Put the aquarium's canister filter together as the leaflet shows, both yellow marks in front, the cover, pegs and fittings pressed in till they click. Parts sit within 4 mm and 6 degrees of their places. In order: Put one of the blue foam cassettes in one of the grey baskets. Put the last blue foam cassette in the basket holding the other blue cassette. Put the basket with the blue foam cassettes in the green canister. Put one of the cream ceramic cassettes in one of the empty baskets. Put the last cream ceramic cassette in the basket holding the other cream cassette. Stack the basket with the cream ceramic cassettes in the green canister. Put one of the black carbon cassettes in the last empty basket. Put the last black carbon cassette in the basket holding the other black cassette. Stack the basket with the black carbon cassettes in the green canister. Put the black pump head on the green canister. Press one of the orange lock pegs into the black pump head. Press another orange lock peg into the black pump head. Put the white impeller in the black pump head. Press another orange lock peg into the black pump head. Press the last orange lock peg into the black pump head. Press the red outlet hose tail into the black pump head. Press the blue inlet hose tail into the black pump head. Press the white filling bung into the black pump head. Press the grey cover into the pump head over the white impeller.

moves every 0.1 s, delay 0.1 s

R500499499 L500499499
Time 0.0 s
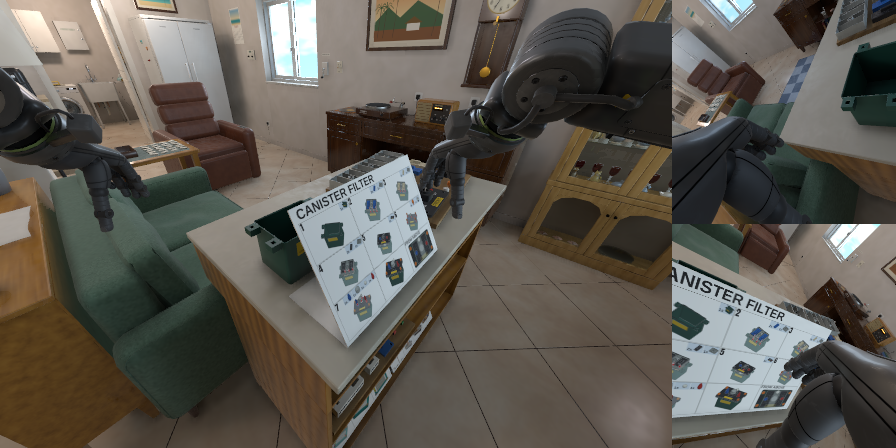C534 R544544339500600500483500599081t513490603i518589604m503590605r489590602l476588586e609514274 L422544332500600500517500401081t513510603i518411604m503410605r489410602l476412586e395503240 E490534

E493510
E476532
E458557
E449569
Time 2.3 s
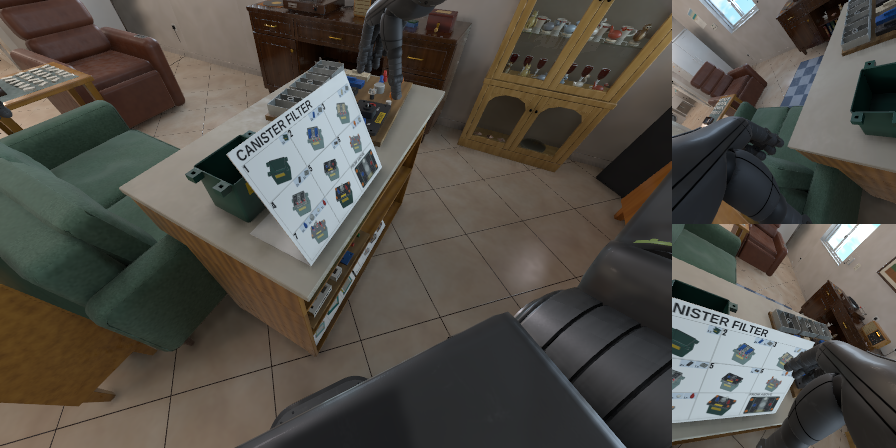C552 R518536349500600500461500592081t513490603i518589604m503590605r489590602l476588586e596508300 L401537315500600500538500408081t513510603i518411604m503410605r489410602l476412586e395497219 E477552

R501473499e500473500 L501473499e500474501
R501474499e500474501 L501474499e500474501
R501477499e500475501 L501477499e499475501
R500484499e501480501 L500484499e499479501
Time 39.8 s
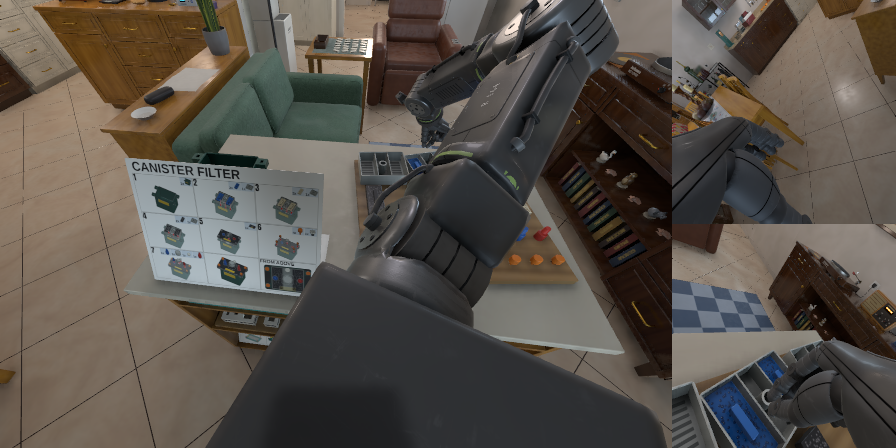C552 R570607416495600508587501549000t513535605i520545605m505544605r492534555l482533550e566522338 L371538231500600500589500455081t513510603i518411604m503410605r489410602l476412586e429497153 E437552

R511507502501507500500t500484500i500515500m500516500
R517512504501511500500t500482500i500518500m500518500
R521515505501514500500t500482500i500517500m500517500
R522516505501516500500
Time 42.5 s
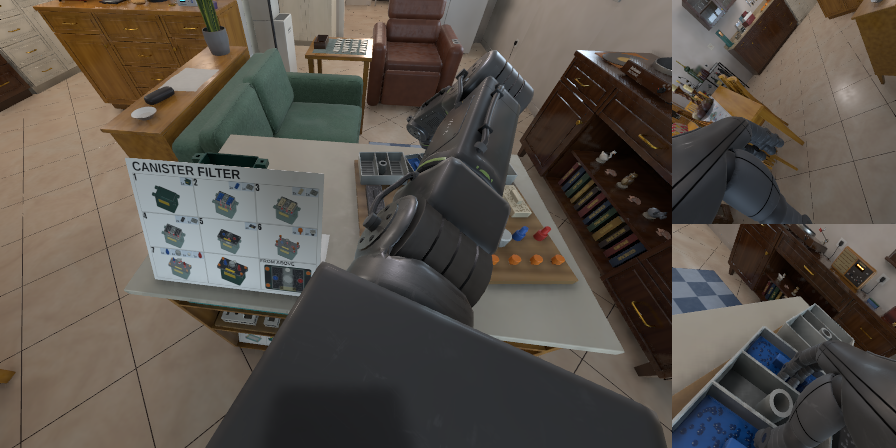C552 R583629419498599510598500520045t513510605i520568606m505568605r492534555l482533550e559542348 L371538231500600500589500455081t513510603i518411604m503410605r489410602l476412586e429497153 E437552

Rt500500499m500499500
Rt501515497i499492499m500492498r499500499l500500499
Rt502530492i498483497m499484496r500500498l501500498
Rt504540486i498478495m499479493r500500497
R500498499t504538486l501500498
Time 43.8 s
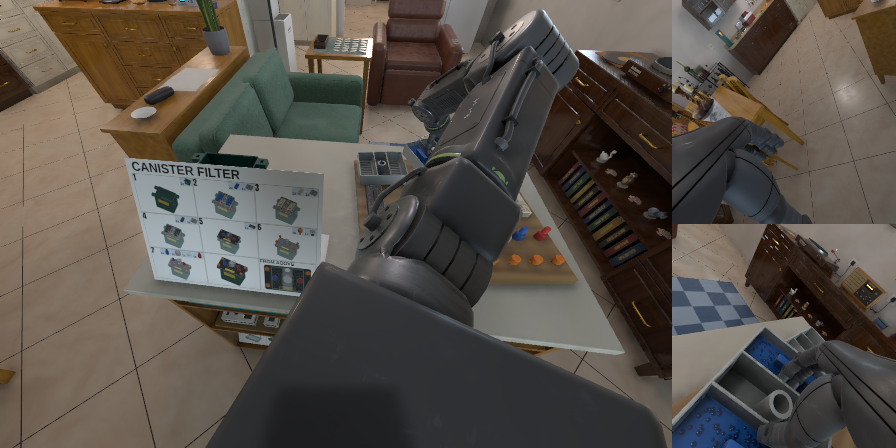C552 R579613418496599510592500539040t513513604i520566605m505566605r492533549l482533545e564528341 L371538230500600500589500455081t513510603i518411604m503410605r489410602l476412586e428497153 E437552

R472484489499475501500r499501499l500501499
R470487488499475501500
R469489487499476500500
R469490487499476500500
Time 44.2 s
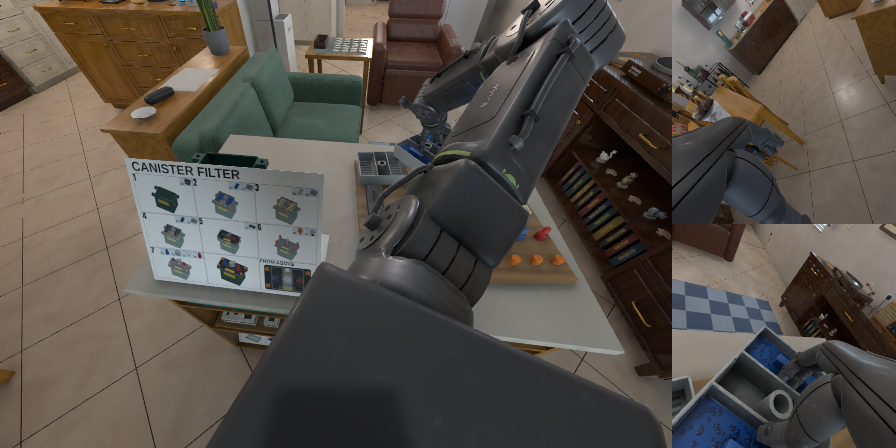C552 R569609415494600507577501564040t513513604i520566605m505566605r491534548l482534544e566521336 L371538231500600500589500455081t513510603i518411604m503410605r489410602l476412586e428497153 E437552

R469491488499476501500r500501499l500501499
R469491488499475501500
R468492488499475501500
R469492487499475500500
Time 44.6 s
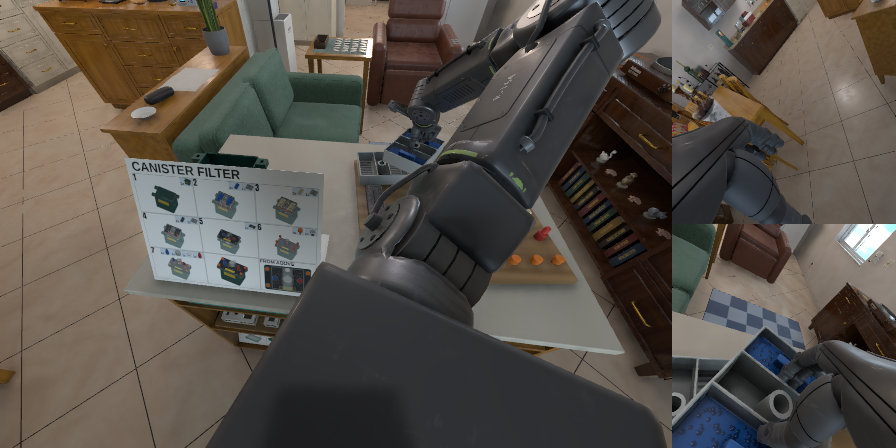C552 R559606411492600504556501583040t513513605i520566605m505566605r491535547l482535543e568516332 L371538231500600500589500455081t513510603i518411604m503410605r489410602l476412586e428497153 E437552

R468492487499476500500
R469492487500476500500
R468492488500476500500
R469492488499476500500
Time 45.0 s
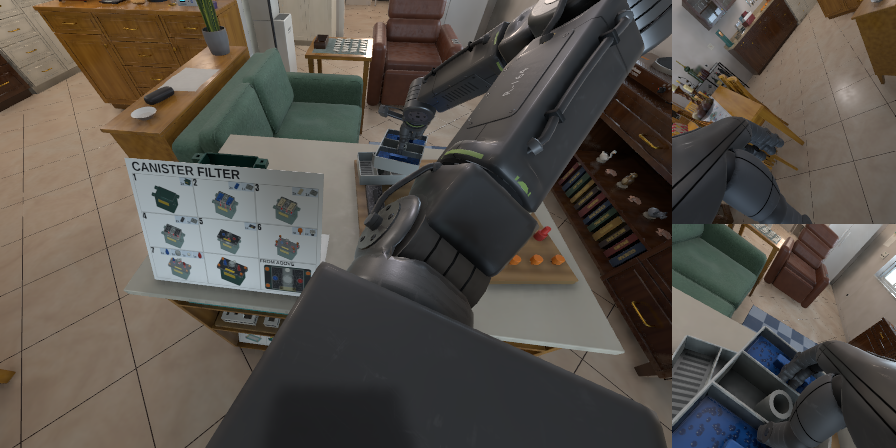C552 R548604407492600501530501595040t513513605i520566605m505566605r491535547l482535543e569513330 L371538231500600500589500455081t513510603i518411604m503410605r489410602l476412586e429497153 E437552

R469492488499476500500
R468492488499475500500
R468492488500475500500
R468492487500475500500
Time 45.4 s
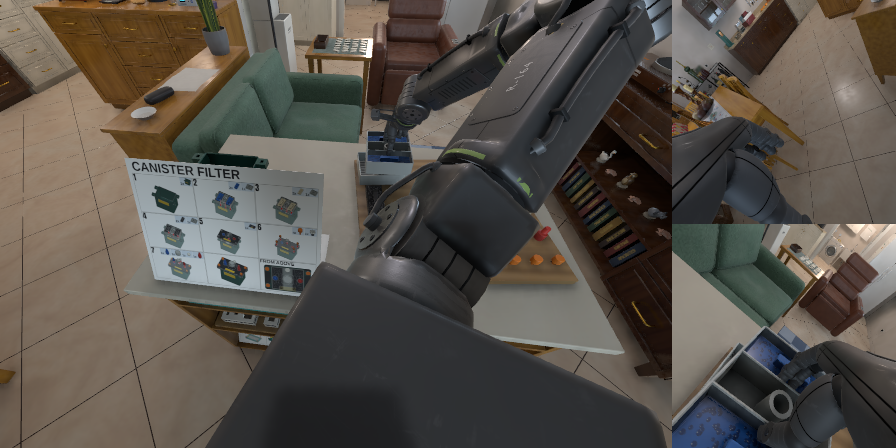C552 R537602403493600498501502600040t513513605i520566605m505566605r491535547l482535543e567511329 L371538231500600500589500455081t513510603i518411604m503410605r489410602l476412586e429497153 E437552

R468492487500476500500
R468492487499476500500
R468492488499476500500
R468492488500476500500
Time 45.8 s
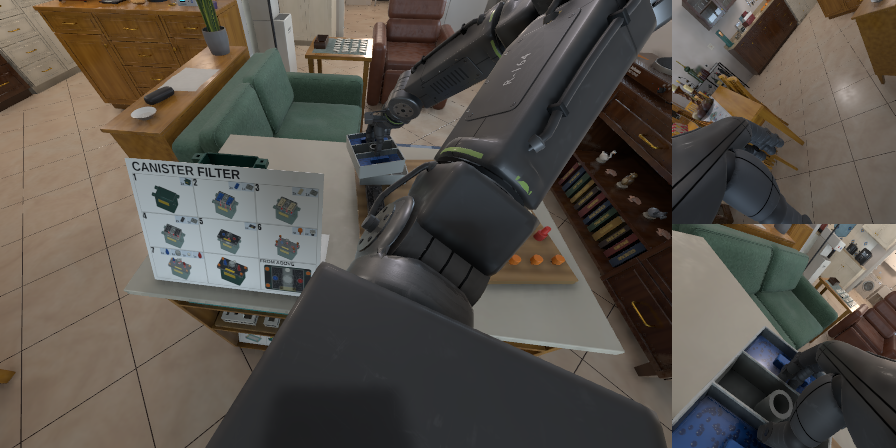C552 R526600400495600495473503596040t513513605i520566605m505566605r491535547l482535543e565508329 L371538231500600500589500455081t513510603i518411604m503410605r489410602l476412586e429497153 E437552

R468492487500476500500
R468492487500475500500
R468492487500475500500
R468491487500475500500
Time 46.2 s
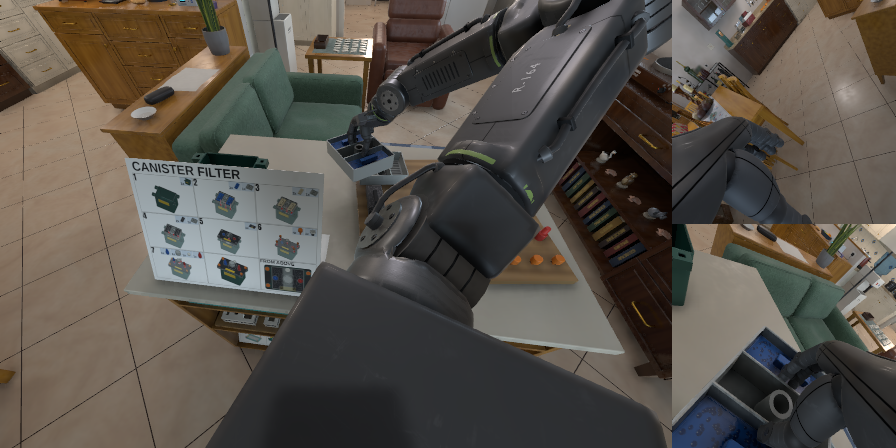C552 R515597396497600494447503584040t513513605i520566605m505566605r491535547l482535543e570514330 L371538231500600500589500455081t513510603i518411604m503410605r489410602l476412586e429497153 E437552

R468491487500475500500
R468491487500476500500
R468492488500476500500
R468492487500476500500
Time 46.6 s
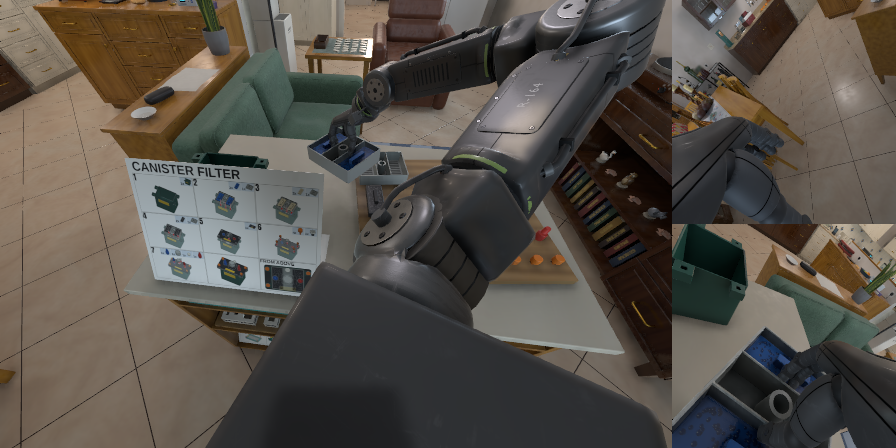C552 R504595392500600494425504566040t513513605i520566605m505566605r491535547l482535543e572522332 L371538231500600500589500455081t513510603i518411604m503410605r489410602l476412586e429497153 E437552

R468492487500475500500
R468492487500475500500
R468491487500476499500
R468491487500476500500
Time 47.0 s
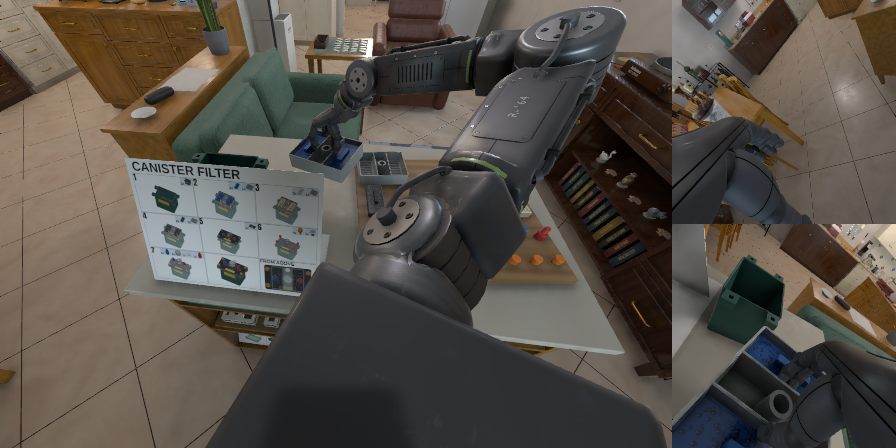C552 R493593388502600494409505541040t513513605i520566605m505566605r491535547l482535543e570530337 L371538231500600500589500455081t513510603i518411604m503410605r489410602l476412586e429497153 E437552

R468491488501476500500
R468492487501476500500
R470492488501477500500t503540484r500501500
R472493488500478500500
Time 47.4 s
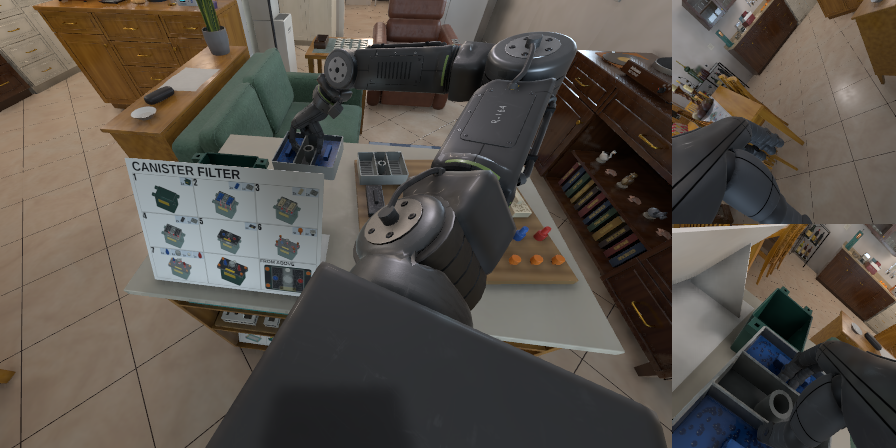C552 R482591384504600495401505514040t513513605i520566605m505566605r491535547l482535543e564536344 L371538231500600500589500455081t513510603i518411604m503410605r489410602l476412586e429497153 E437552

R477493490500482500500
R482495492500486500500
R489496494
R495497496501496500500
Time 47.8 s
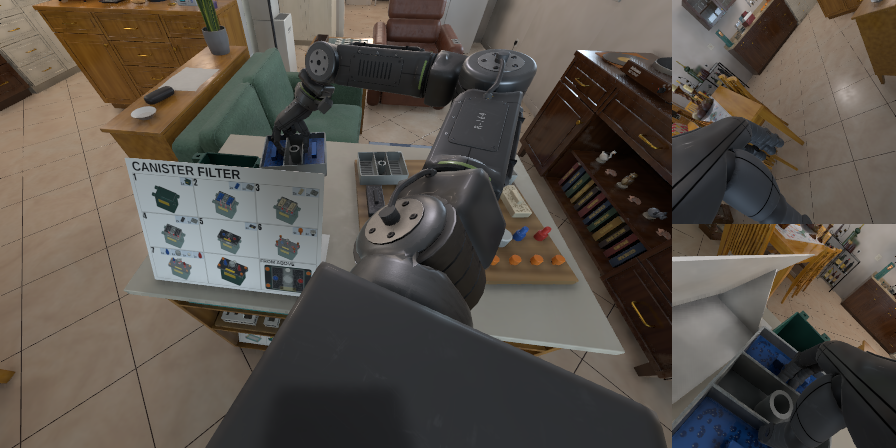C552 R475589382505600496400505496040t512513604i520565605m505566605r492536547l482535543e559541348 L371538231500600500589500455081t513510603i518411604m503410605r489410602l476412586e429497153 E437552

hold
hold
hold
hold
B502501499
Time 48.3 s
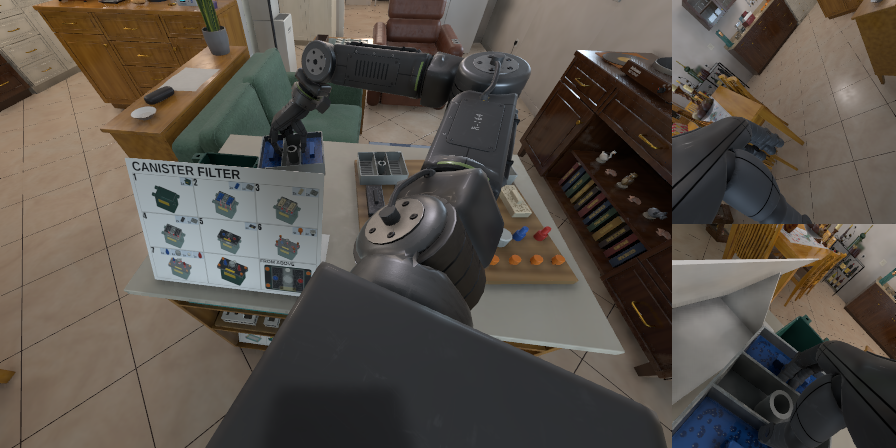C552 R475589382505600497400505495040t512513604i520565605m505566605r492536547l482535543e559542348 L371538231500600500589500455081t513510603i518411604m503410605r489410602l476412586e429497153 E437552

B510505496
B520510492
B530515488
B539519485
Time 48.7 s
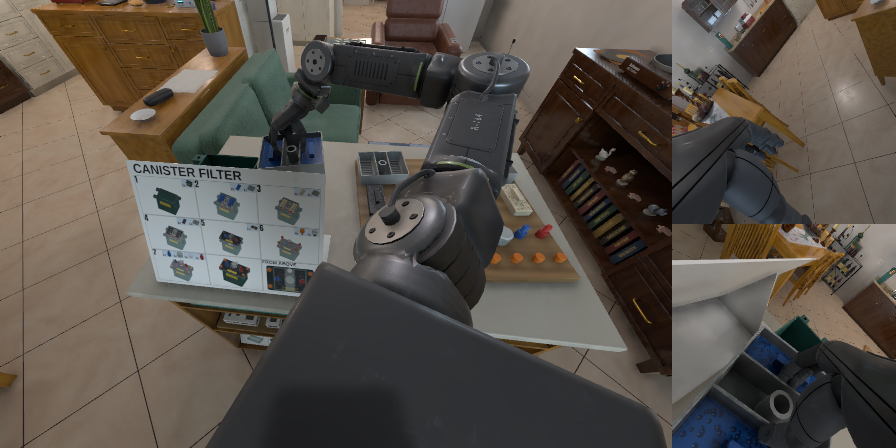C552 R474589381505600497400505495040t512513604i520565605m505566605r492536547l482535543e555542348 L371538230500600500589500455081t513510603i518411604m503410605r489410602l476412586e424497154 E437552

B547522483
B552525480
B554526479
B555527479
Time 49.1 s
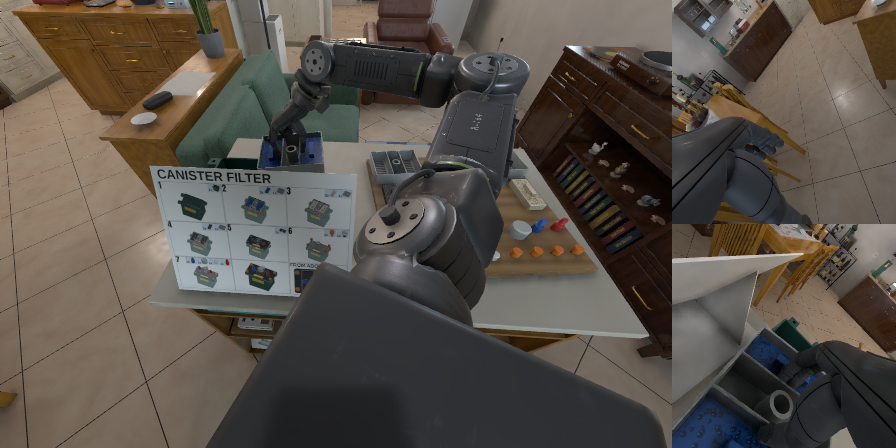C552 R475589382505600497400505495040t512513604i520565605m505566605r492536547l482535543e556542348 L371538231500600500589500455081t513510603i518411604m503410605r489410602l476412586e425497154 E437552

B554526479
B551524480
B545521483
B538518486
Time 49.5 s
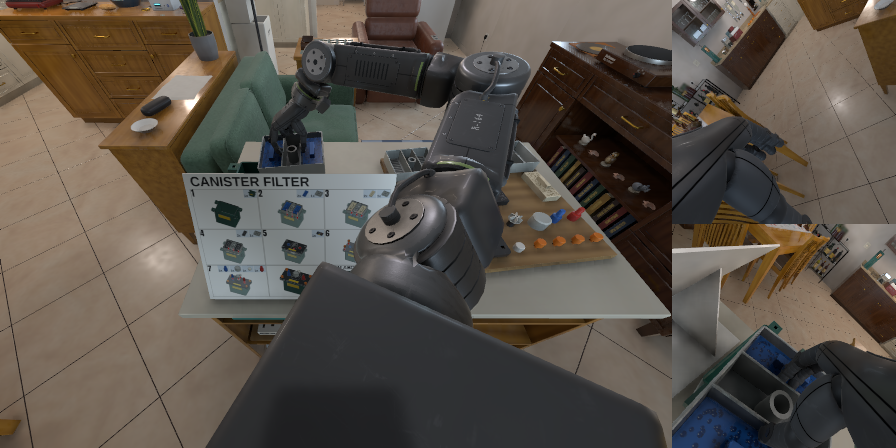C552 R475589382506600497400505495040t512513604i520565605m505566605r492536547l482535543e558542348 L371538231500600500589500455081t513510603i518411604m503410605r489410602l476412586e427497154 E437552

B529514489
R504498499 B518509492
B508504496
hold
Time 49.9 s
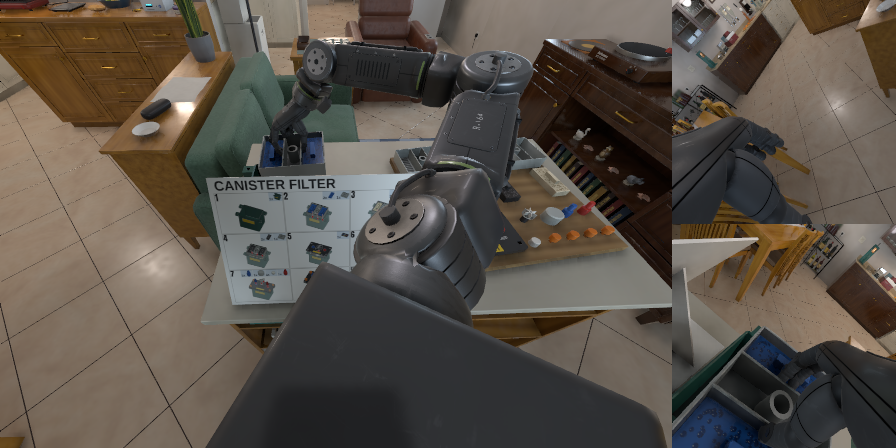C552 R476589381506600497400506495040t512513604i520565605m505566605r492536547l482535543e561541347 L372539230500600500589499454081t513510603i518411604m503410605r489410602l476412586e431497153 E437552

hold
hold
hold
hold
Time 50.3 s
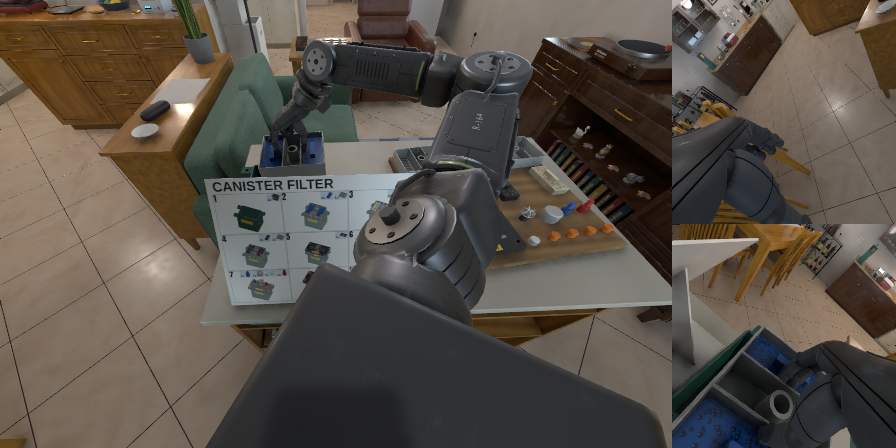C552 R475589382505600497400505495040t512513604i520565605m505566605r492536547l482535543e558542348 L371538231500600500589500455081t513510603i518411604m503410605r489410602l476412586e428497153 E437552

Rt505540484m499478492
hold
hold
hold
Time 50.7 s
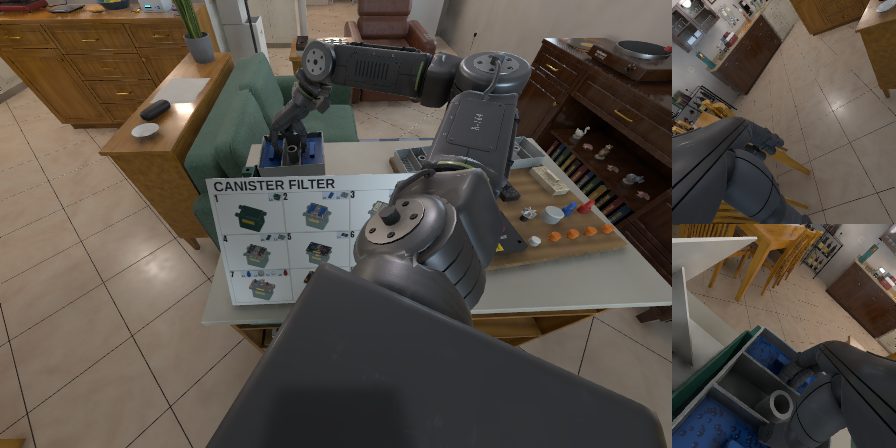C552 R475589382505600497400505495040t512513604i520566605m504566605r492536547l482535543e559542348 L371538231500600500589500455081t513510603i518411604m503410605r489410602l476412586e429497153 E437552

hold
hold
R495503495
R489507492501501500500
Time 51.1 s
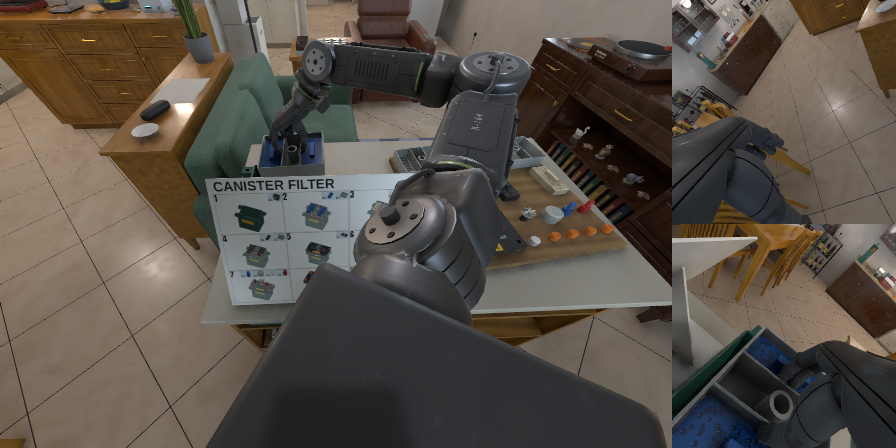C552 R475589382505600497400505495040t512513604i519566605m504566605r492536547l482535543e559542348 L371538231500600500589500455081t513510603i518411604m503410605r489410602l476412586e429497153 E437552

R483513489501501499500
R480515487
R481514488501501499500
R484511490
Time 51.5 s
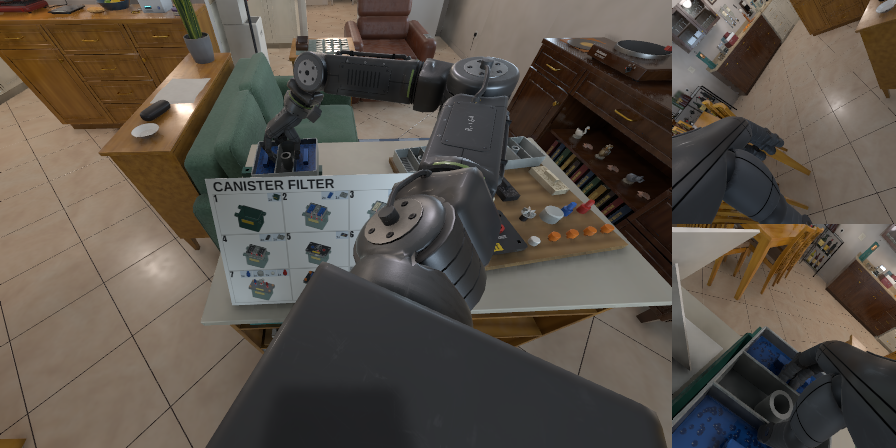C552 R469594378506600497400506496040t512513604i519566605m504566605r492536547l482535543e555545350 L371538231500600500589500455081t513510603i518411604m503410605r489410602l476412586e429497153 E437552

R491509493
R496508495
R499507497
R500506497
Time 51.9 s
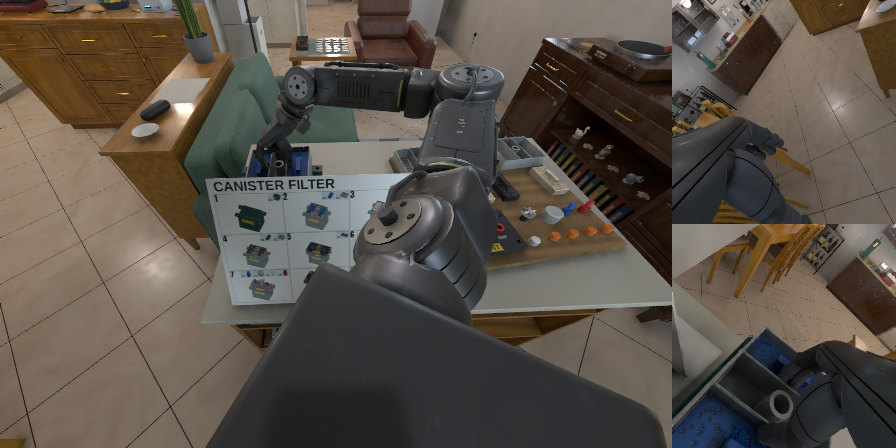C552 R466598377507600498400507496040t512513604i519566605m504566605r492536547l482535543e554547351 L371538231500600500589500455081t513510603i518411604m503410605r489410602l476412586e429497153 E437552

R499503496
R497501495
R496499494
R496499495
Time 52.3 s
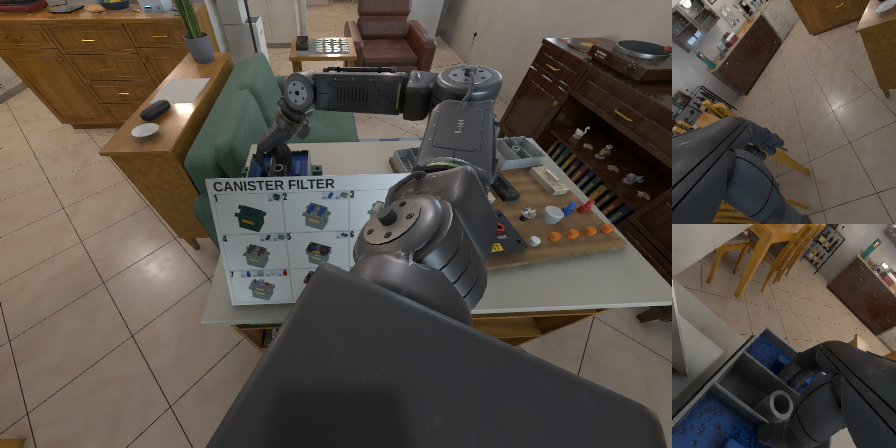C552 R465600376507600498400507496040t512513604i519566605m504566605r492536547l482535543e553547351 L371538231500600500589500455081t513510603i518411604m503410605r489410602l476412586e429497153 E437552

R498500497499500501500
R501502499497500503500
R502504500495500504500
R502506501494500504500
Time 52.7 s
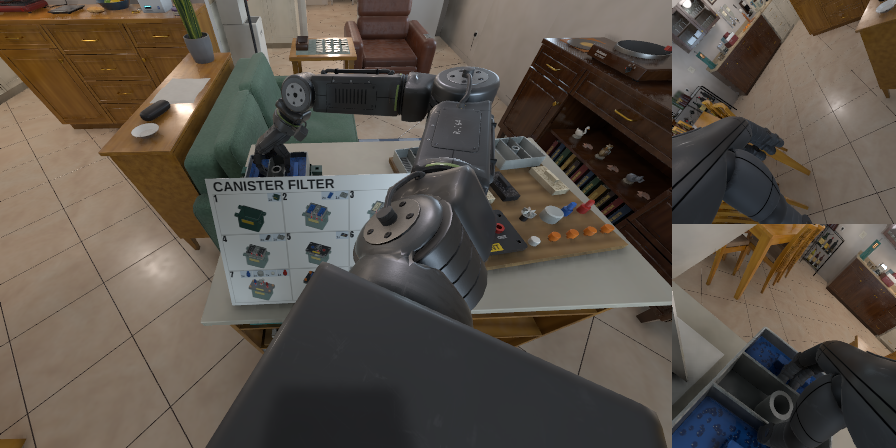C552 R464600375505600496400505496040t512513604i519565605m504565605r492536547l482535543e553547351 L371538231500600500589500455081t513510603i518411604m503410605r489410602l476412586e429497153 E437552

R502508501
R502512500
R502517500
R502522499
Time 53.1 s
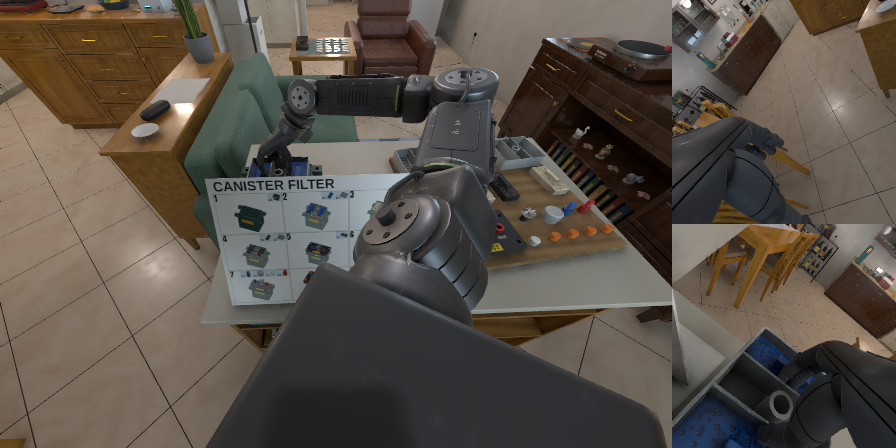C552 R465604376502600491400502496040t512513604i519565605m504565605r492536547l482535543e553548351 L371538231500600500589500455081t513510603i518411604m503410605r489410602l476412586e429497153 E437552

R502529499
R501534499
R501538499
R501539499
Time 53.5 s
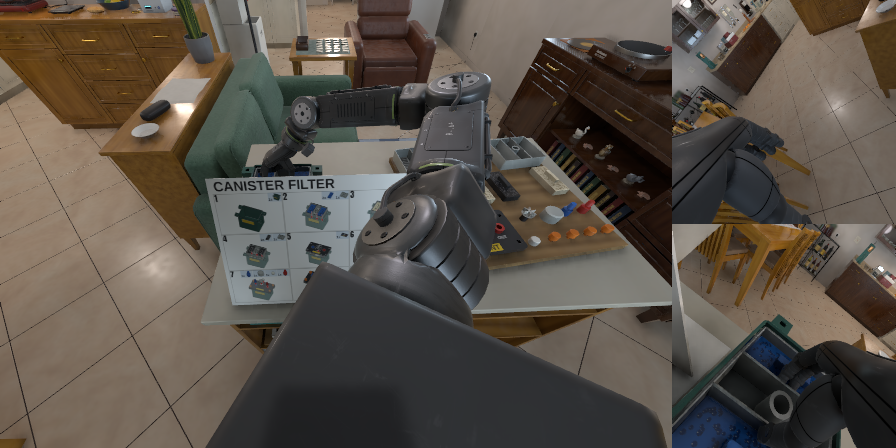C552 R465615376502600491400502496040t512513604i519565605m504565605r492536547l482535543e551551352 L371538231500600500589500455081t513510603i518411604m503410605r489410602l476412586e429497153 E437552

R501538499
R501535498
R501528499
R501521498t503541484m501479492
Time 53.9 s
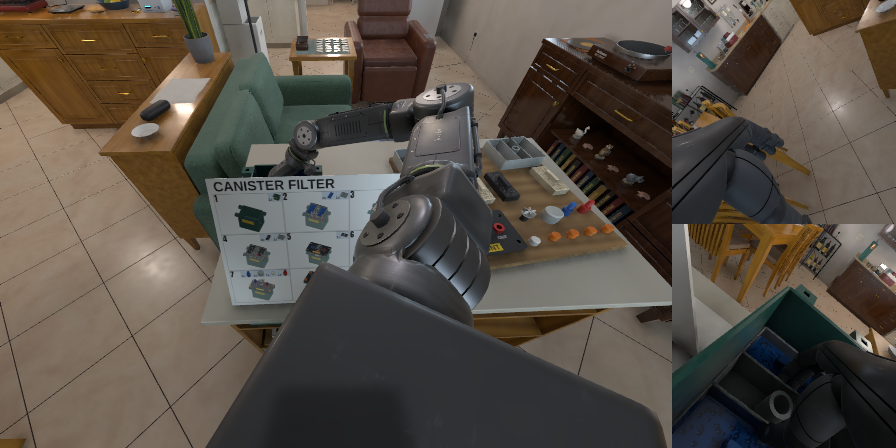C552 R465628376502600491400502496040t512513604i519565605m504565605r492536547l482535543e548556353 L371538231500600500589500455081t513510603i518411604m503410605r489410602l476412586e429497153 E437552

R501511499
hold
hold
hold
